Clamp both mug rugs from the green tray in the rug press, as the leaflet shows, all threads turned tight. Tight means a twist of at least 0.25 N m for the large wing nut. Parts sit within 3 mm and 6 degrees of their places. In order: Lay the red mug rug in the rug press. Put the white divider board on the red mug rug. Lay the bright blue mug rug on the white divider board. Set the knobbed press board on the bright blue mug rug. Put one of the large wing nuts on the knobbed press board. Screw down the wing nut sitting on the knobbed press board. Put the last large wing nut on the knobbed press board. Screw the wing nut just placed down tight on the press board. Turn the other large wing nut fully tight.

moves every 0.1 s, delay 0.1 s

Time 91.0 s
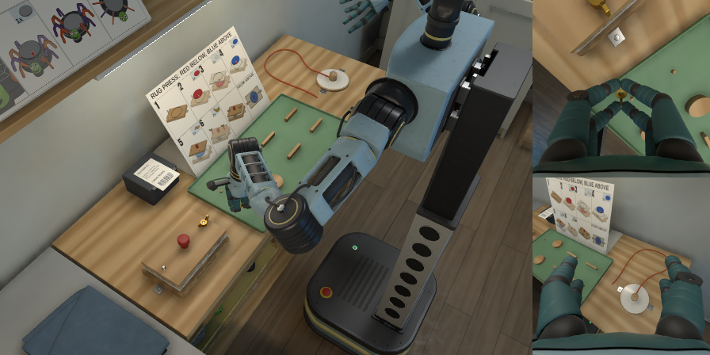C549 R567712602417556500504505600112t519434631i519566631m481566631r481434631e655727557 L480765451485599505458490590000t519506630i519492630m481493631r481507631e515684380

L470466471509463515500
L468473469510462512500
L466481468510461509500
L464488466511460506500
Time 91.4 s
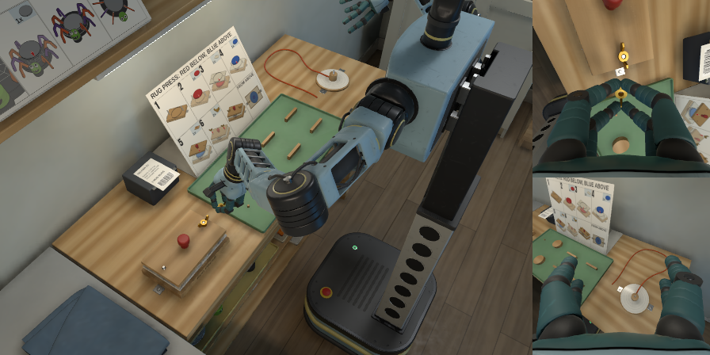C549 R567712602417556500504505600112t519434631i519566631m481566631r481434631e655727557 L469755442467594504429473565000t519506630i519492630m481493631r481507631e515664378

L463494465511460504500
L463497465511460502500
L463499466510460499500
L465500468509460494500
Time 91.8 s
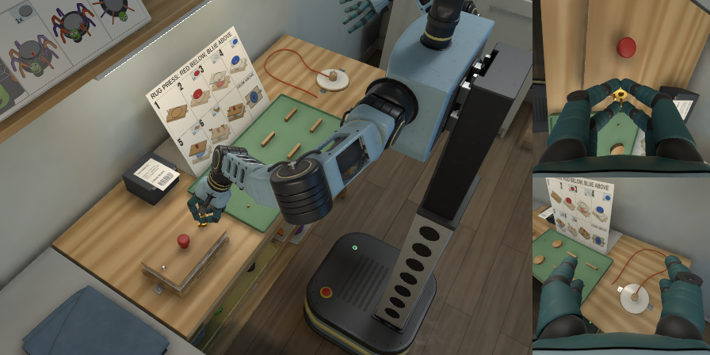C549 R567712602417556500504505600112t519434631i519566631m481566631r481434631e655727557 L457753431463593500410464525000t519506630i519492630m481493631r481507631e516662378

L466501469508461490500
L467501471508462486500
L469502472508463483500
L471503473508464482500
